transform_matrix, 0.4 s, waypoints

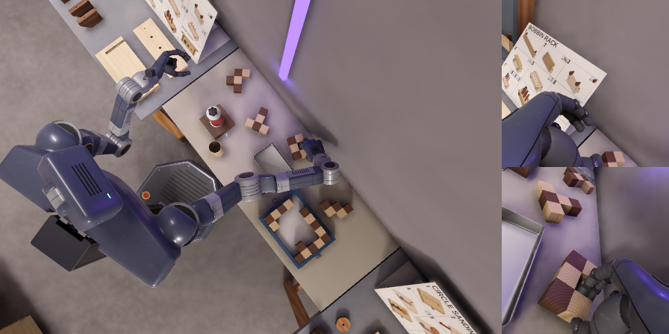R 558 -424 34, 0 1 -100, 60 80 1, 28, tips 15 25 124, 24 68 126, 6 68 125, -10 40 63, -21 39 56. L 531 130 262, 53 -63 -57, -77 -64 0, 39, tips 15 -20 124, 24 -74 126, 6 -73 125, -10 -40 66, -21 -39 59. Base. Camera 264 -341 1457, 8 5 -100, 57 -82 0
right matrix: -0.803 0.596 0.001 0.558 0.596 0.803 0.008 -0.424 0.004 0.007 -1.000 0.034; gripper: 0.028; thumb: 0.015 0.025 0.124; index: 0.024 0.068 0.126; middle: 0.006 0.068 0.125; ring: -0.010 0.040 0.063; little: -0.021 0.039 0.056
left matrix: 0.371 -0.766 0.525 0.531 -0.436 -0.643 -0.629 0.130 0.820 0.004 -0.573 0.262; gripper: 0.039; thumb: 0.015 -0.020 0.124; index: 0.024 -0.074 0.126; middle: 0.006 -0.073 0.125; ring: -0.010 -0.040 0.066; little: -0.021 -0.039 0.059
base: 0.000 0.000 0.000

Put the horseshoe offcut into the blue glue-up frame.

right matrix: -0.803 0.596 0.001 0.558 0.596 0.803 0.007 -0.423 0.003 0.006 -1.000 0.062; gripper: 0.013; thumb: 0.017 0.050 0.116; index: 0.022 0.055 0.121; middle: 0.006 0.056 0.120; ring: -0.010 0.040 0.059; little: -0.021 0.039 0.054
left matrix: 0.371 -0.766 0.525 0.531 -0.436 -0.643 -0.629 0.130 0.820 0.005 -0.573 0.262; thumb: 0.015 -0.019 0.124; ring: -0.010 -0.040 0.065; little: -0.021 -0.039 0.058
